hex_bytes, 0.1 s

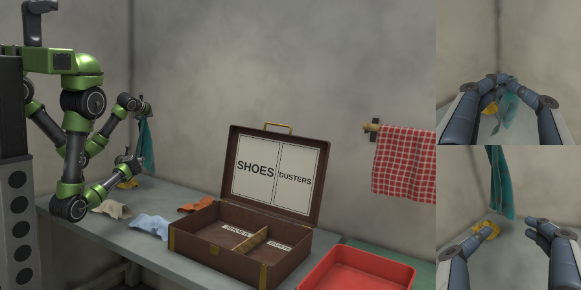R -386 519 1788, 14 19 97, 99 1 -14, 56, tips 0 -37 145, 12 36 147, -12 36 147. L -379 332 1976, -16 45 88, 98 0 18, 0, tips 0 7 143, 12 -8 145, -12 -8 145. Base. Camera 1532, 1 23 97, 100 -5 0

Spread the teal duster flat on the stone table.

7F57BD8457C37E88018E68008008008008008008008008008088218138758057C1FFD800800800800800800800800800800800800
